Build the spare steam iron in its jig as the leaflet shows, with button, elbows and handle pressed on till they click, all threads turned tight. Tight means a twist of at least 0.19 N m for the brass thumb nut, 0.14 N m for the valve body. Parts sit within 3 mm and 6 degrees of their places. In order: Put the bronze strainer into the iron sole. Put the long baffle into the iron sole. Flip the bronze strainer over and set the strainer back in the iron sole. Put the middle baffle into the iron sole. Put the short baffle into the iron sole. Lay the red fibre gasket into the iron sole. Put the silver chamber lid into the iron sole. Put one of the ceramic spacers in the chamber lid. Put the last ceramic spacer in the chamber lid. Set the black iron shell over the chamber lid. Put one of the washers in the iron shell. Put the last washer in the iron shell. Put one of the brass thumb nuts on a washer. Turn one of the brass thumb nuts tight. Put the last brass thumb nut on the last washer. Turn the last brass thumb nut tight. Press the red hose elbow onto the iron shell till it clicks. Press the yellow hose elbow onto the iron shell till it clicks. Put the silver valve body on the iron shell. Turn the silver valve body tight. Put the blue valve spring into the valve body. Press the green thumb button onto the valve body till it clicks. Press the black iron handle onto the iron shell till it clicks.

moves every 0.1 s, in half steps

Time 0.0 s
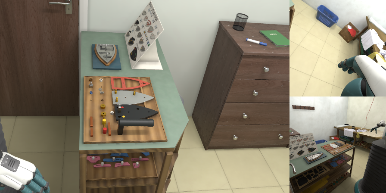C537 R443682373500600500600500498096t515488623i521606624m504606625r487607622l472604602e342647350

R503498503
Rm500498500
Ri498500500m500481499r500489501l500498501
Ri496500500m500456485r500458494l502476507
R500496503i495500500m502446462r502437467l506446496
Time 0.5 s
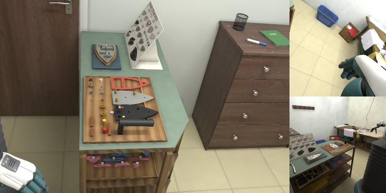C537 R443682373500600500600500498085t515488623i518605624m504571616r487575619l473588608e342648351

Rm502460457r503451448l507440468
Ri498500500m502484470l505463455
Rl501490466
Rm500499494l500500486
Rt500501500i500499500m500500496r500501495l500501494
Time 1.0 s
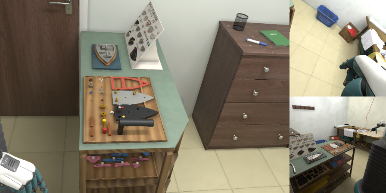C537 R443682373500600500600500498072t515488623i515605624m506543576r490540570l478538562e342646350

R507506499500494500500t500512501i500489501
R515518490500486500500t500515501i500487501
R523540481500470500500t500514501i500485501r500500499
R527558469498456501500t500513500i500486500
R518574472500444500500t500513500i500487500
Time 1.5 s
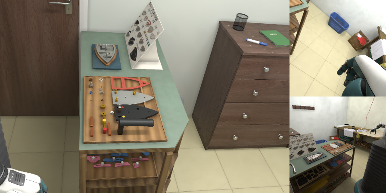C537 R446689369499600500599501516044t515506625i515586625m506544575r490540566l479539560e345659355

R499578480499440498500t500513500i500488500
R474578494499440498500t500511500i500488500
R450574506499442498500t500509500i500490500
R444562511499450498500t500508500i500495500
R451544513499462498500t500502500i500497500
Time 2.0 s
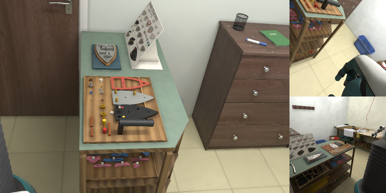C537 R439710367500600500578500563018t515524625i516569625m506544575r490540566l479539560e342660355

R472524511500478500500t500503500i499498500
R488508508t501509498i501490498m500500498r500500499l500500499
R498500504t500502500i500498500m500500499r499500500l501500500
Ri500502500r499500500
Rm500500501r500500501
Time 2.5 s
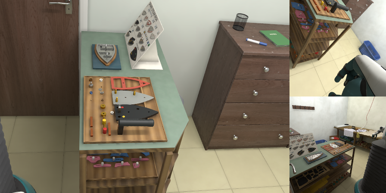C537 R436712368500600500573500568014t515527624i516567625m506544574r490540566l479539560e341658354

Ri499502500
hold
R500496503
R498494504
hold
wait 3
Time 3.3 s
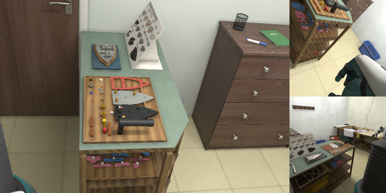C537 R436712368500600500573500568015t515526625i515568625m506544574r490540567l479539560e341658354

B501505505
B502513513
B504523522
B505532530
B506540538
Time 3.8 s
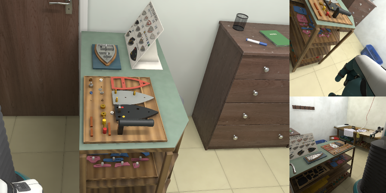C537 R442712379500600500570500571015t515526625i515568625m506544574r490540567l479539560e349658363

B506547546
B507554553
B508560559
B508565563
B508569567
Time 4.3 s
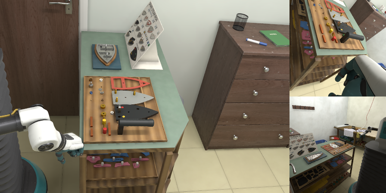C537 R463712434500600500554500584015t515526625i515568625m506544574r490540567l479539560e374658397

B508571568
B509572570
B509572570
B508571570
B508569567
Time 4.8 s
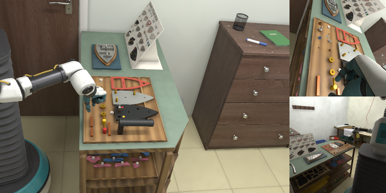C537 R472712505500600500531500595015t515526625i515568625m506544574r490540567l479539560e395658446

B508566564
B508562560
B507555554
B506549548
B506542541
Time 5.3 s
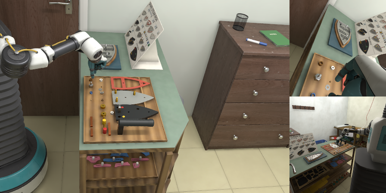C537 R465712565500600500511500599015t515526625i515568625m506544574r490540567l479539560e403657491

B505534533
B504526525
B502516516
B501507507
hold
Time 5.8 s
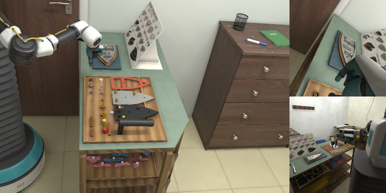C537 R459712587500600500503500600015t515526625i515568625m506544574r490540567l479539560e403658508

hold
hold
hold
hold
R495520507
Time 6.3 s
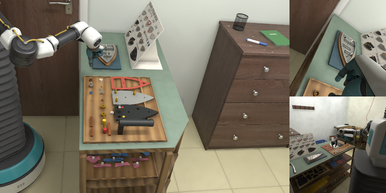C537 R460712586500600500503500600015t515526625i515568625m506544574r490540567l479539560e403658508

R497550505
R498584504
R498598501
R497592503
R497570503
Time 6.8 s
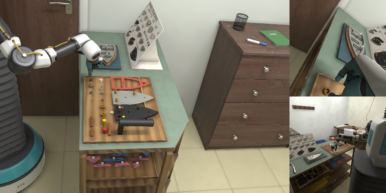C537 R459731587499600500503500600015t515526625i515568625m506544574r490540567l479539560e397675516

R497542503
R498522501
R498510501
R497506500
hold
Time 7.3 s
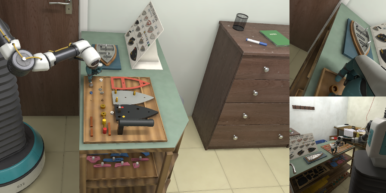C537 R459738587500600500503500600015t515526625i515568625m506544574r490540567l479539560e395680520

hold
R502500499
R503500497
hold
Rt499499500
hold
Rt498498500
Ri500500501
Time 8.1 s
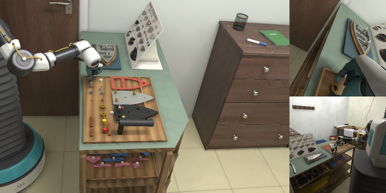C537 R460738586500600500503500600015t515526624i515568625m506544574r490540567l479539560e395680520

Rt499504500i500496500
hold
Rt500505500i500494500
Rt500504500
Rt500504500i500494500
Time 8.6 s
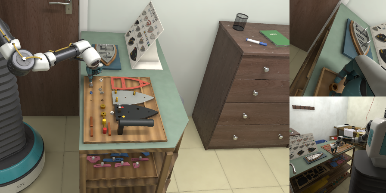C537 R460738587500600500503500600009t515531625i515564626m506544574r490540567l479539560e395680520

Rt500499500i501492500
Ri501492500
Ri501491499
Rt500502500i501491499
Rt501508498i502491497m500500499r500500499l500500499
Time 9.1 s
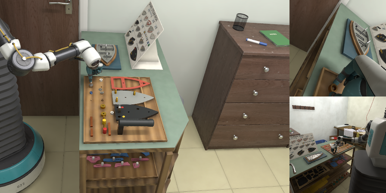C537 R460738587500600500503500600007t515529625i516557627m506544574r490540567l479539560e395680520

Rt501513497i502488496m500500497r500500497l500500498
Rt501515496i502487495l501500497
Rt502514496m500500497r500500497
Rm500500497r500500497l501501497
Rt502512497m500500497r500500497
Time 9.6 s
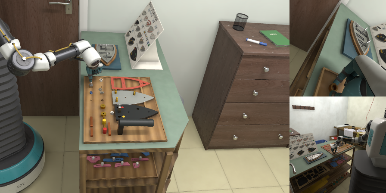C537 R460738587500600500503500600005t515531624i516557626m506544569r490540562l479539556e395680520

Rm500500497r500500497l500500498
Rm500500497r500500497l500500498
hold
R497494497m500500497r500501497l500501498
R497486497
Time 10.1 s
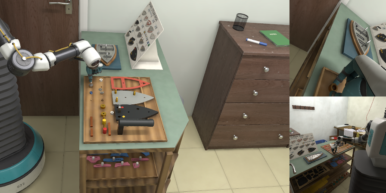C537 R460738586500600500503500600005t515531625i516557626m506544565r490541558l479540553e395680520

R498468501
R498450504t502513496m500501498r499501499l500501499
R498422501
R498402504
R500402521500506500500r500501499l500501499
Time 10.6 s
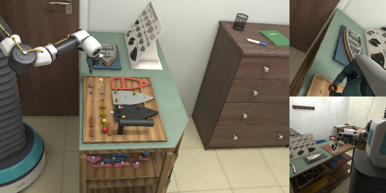C537 R460721587500600500503500600006t515531624i516557626m506545563r490542557l478541551e399670513

R501422544500512500500
R504454575500522500500
R505480601500530500500
R503496618500534500500
R505498622500536500500
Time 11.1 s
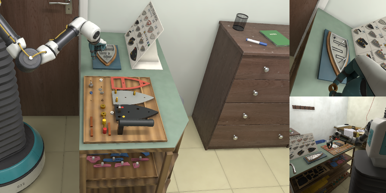C537 R461714608500600500525500597006t515531624i516557626m506545563r490542556l478542551e398683531

R505498622500536500500
R505498620500536500500
R505498620499536498500
R505498620499536498500
R505498620499534498500
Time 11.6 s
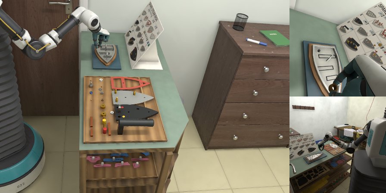C537 R463714638499600500553500585006t515531624i516557626m506545563r490542556l478542551e391693573

R505500620499534498500
R505500620499536498500
R504500615499534498500
R503506611499532498500
R502514598500528497500
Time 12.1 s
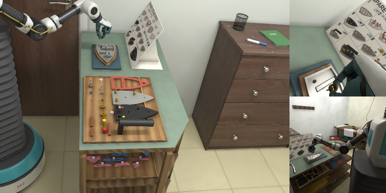C537 R465715666498600500575502566006t515531624i516557626m506545563r490542556l478542551e386683602

R501522565500520497500
R500526531500510497500
R499520508
hold
hold
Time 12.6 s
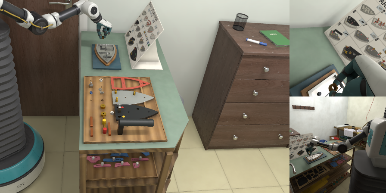C537 R466719673499600500580501561006t515531624i516557626m506545563r490542556l478542551e385678608

hold
hold
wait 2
R497496497
hold
hold
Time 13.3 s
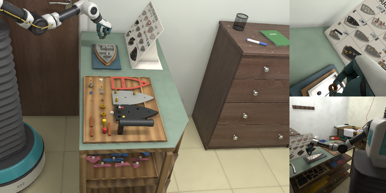C537 R465719673500600500580500561006t515531624i516557626m506545563r490542556l478542551e385678608

hold
R490518501
R486540502
R486556502
R493550501
R496536498
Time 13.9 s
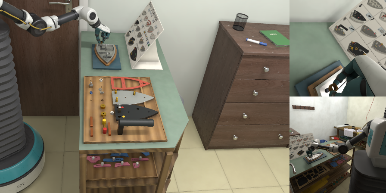C537 R464729673499600500579501561006t515531624i516557626m506545563r490542556l478542551e383680607

R499518498
hold
hold
hold
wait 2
R497498500
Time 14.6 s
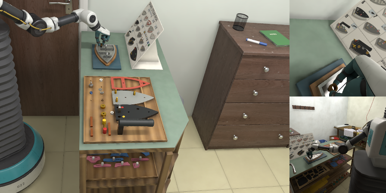C537 R464731673500600500580500561006t515531624i516557626m506545563r490542556l478542551e384680607

R497500500
R497502500
R497504500
R497504500502502499500
R497506500t503513496r500501500
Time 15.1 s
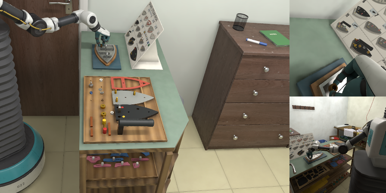C537 R464733673500600500580500560006t515531624i516557626m506545563r490542556l478542551e384680607

R497508500
R497508500
hold
hold
hold
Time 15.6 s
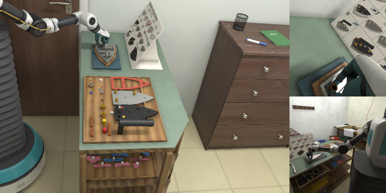C537 R464735673500600501580500560006t516531624i516557626m506545563r490543556l478542551e384680607

Rt501507498i501494498
Rt500499500i500499500
Rt500498500i500502500
Rt500496500i499504500
Rt500495500i499510499m500500502r500499502l500499501
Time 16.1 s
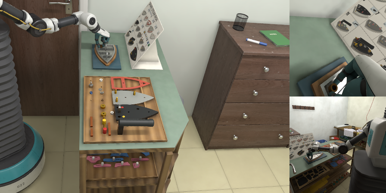C537 R464735673500600501580500560009t515528624i516559626m506545563r490543556l478542551e384680607

Rt500495500i499510499m500499506r500500504l501497503
Rt500494500i499508498m500499504r500499504l500499504
Ri500503499m500498505r500497504l500499503
Rt500502500i500498500m500499507r500498506l501499506
R496494501t501507499i501492499m500500504r500499504l501499504
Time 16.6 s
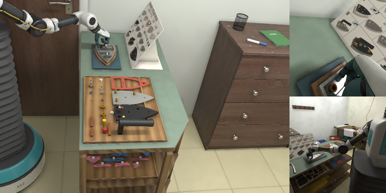C537 R464735673500600500580500560013t515527624i515567625m507543572r490540564l479539557e384680607

R496492501t501512498i502488498m500501498r500501499l501501500
Rt501510498m500500497r500500497l501501497
Rm500500497r500500497
Rt500503500i500498500m500500497r500500497l500500498
Rt500500501i499500500m500500497l500500498
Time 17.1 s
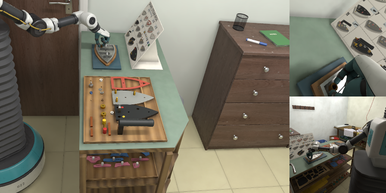C537 R464734673500600501580500560006t515532624i516560624m507544568r490540560l479540555e383680607

Rt500499500i499501500m500501498r500501498l500501498
Rt500502499i500499500l500501500
R497486500m500500501r500501500l500500501
R497470500t500502500r500500501
R497442500t500501500i500499500m500500502
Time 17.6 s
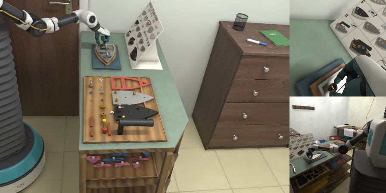C537 R464731673500600500580500560006t515532624i516561625m507544567r490541560l479540554e383680607

R497412500r500500502l500500501
R501404489498506501500t500500501i500499500m500500502l500500502
R508416472498516501500t500499500i500502500m500500502r500500502
R519446445498532501500t500497501i499504501m499500505r500499505l501499504
R529472426500544500500t500497500m499500505r500498503
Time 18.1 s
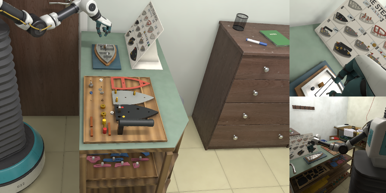C537 R467713666499600500588500547009t515530624i515564625m506544572r490540564l479539558e384680607

R522490442500534500500r500500502
R508496475500516500500i500501500r500500501l500500501
hold
hold
hold
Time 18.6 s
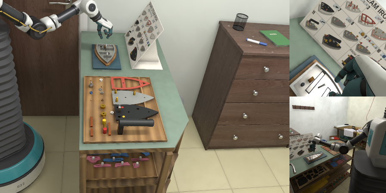C537 R469713661499600500593500537011t515529624i515565626m506544574r491540566l479539560e384682604

hold
R501496492500506500500
R506496476499514498500
R518496448499532498500
R529496420500548500500
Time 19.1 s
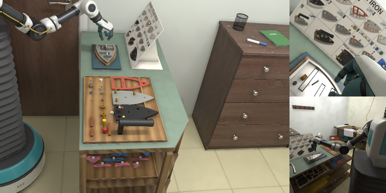C537 R472713654500600500597500523011t515529624i515565626m506544574r491540566l479539560e385683603

R534496405500558500500
R535498402500560500500
R536496401499560498500
R537494402499560498500
R536496404500560500500
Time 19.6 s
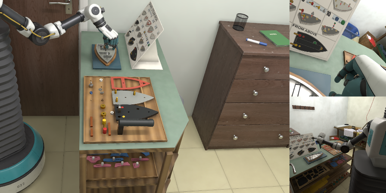C537 R481713629500600500596500472011t515529624i515565626m506544574r491540566l479539560e390685594

R536496404500560500500
R536496404500558500500
R534496408497556500500
R526496425498544501500
R517494449498532501500
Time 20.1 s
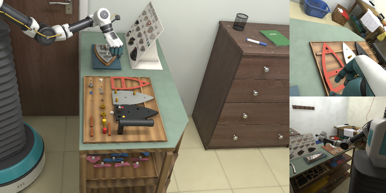C537 R489713608500600500574501433011t515529624i515565626m506544574r491540566l479539560e400680588

R506496476500516500500
hold
R496496501
hold
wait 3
R497496503
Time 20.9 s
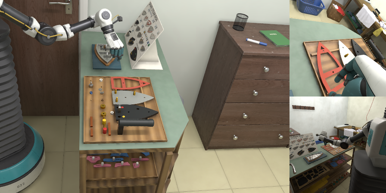C537 R490713606500600500571500430011t515529624i515565626m506544574r491540566l479539560e401679587

hold
hold
hold
hold
B502499494
B505498482
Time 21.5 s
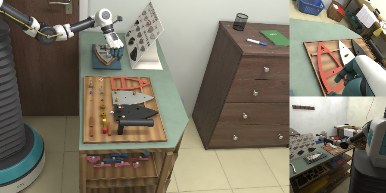C537 R490713605500600500571500429011t515529624i515565626m506544574r491540566l479539560e401679587

B510497468
B513496456
B517494445
B519492436
B521492429
